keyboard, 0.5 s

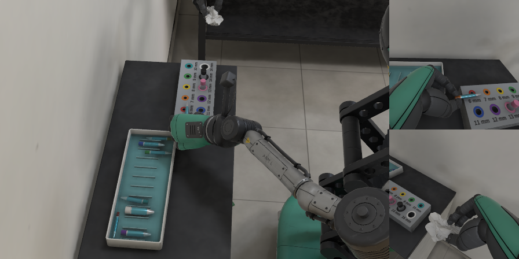R 36 839 1141, 3 93 -36, -100 -1 -10, 8, tips 12 29 126, 24 54 126, 5 51 127, -10 43 56, -22 42 51. L -17 912 827, -2 71 71, 100 -3 5, 0, tips 16 -39 124, 16 -57 125, 7 -44 65, -10 -42 58, -21 -41 52. Base. Camera 960, 0 75 66, 100 0 0

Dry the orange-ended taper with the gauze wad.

R> a7 f1 s33 i3 e1 x8 L> r1 thumb -1 6 1 index -1 -6 2
